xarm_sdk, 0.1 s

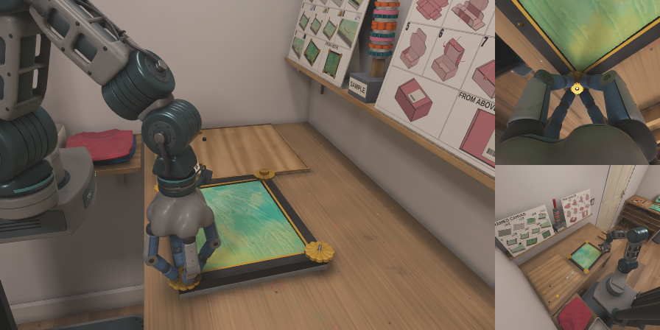R 363 -297 58, 0 0 -100, 18 -98 0, 20, tips 0 -20 156, 19 0 157, 0 19 157, -19 0 157. Base. Camera 342 -844 520, 21 87 -44, 97 -23 1
arm.set_servo_cartesian([362.9, -296.5, 57.9, 179.8, -0.1, 10.4])
arm.set_gripper_position(106)
arm.move_thumb(0.0, -20.4, 156.0)
arm.move_index(19.4, 0.0, 156.7)
arm.move_middle(0.0, 18.7, 156.9)
arm.move_ring(-19.5, 0.0, 156.8)
base.move(0.0, 0.0, 0.0)

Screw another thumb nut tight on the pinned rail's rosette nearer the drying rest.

arm.set_servo_cartesian([362.7, -295.6, 58.9, 179.8, -0.1, -19.2])
arm.set_gripper_position(28)
arm.move_thumb(0.0, -6.4, 149.1)
arm.move_index(-2.8, 0.0, 144.3)
arm.move_middle(0.0, -2.7, 144.5)
arm.move_ring(3.6, 0.0, 143.5)
